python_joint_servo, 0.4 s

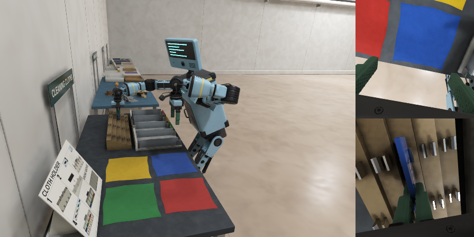R joints 109 27 -98 46 -86 82 -71, 658 -303 81, 0 0 -100, -100 -1 0, 5. L joints 46 110 -8 112 113 -98 18, 329 500 311, 0 0 -100, 0 -100 0, 110. Torso joints 447. Base. Camera 615 1643 743, -24 -91 -34, -97 24 4
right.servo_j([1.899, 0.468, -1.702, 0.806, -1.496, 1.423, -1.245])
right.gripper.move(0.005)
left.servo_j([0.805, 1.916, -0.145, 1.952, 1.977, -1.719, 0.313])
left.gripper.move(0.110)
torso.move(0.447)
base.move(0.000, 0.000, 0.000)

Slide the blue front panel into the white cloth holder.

right.servo_j([1.989, 0.489, -1.683, 0.850, -1.483, 1.517, -1.223])
right.gripper.move(0.000)
left.servo_j([0.806, 1.916, -0.146, 1.952, 1.977, -1.719, 0.313])
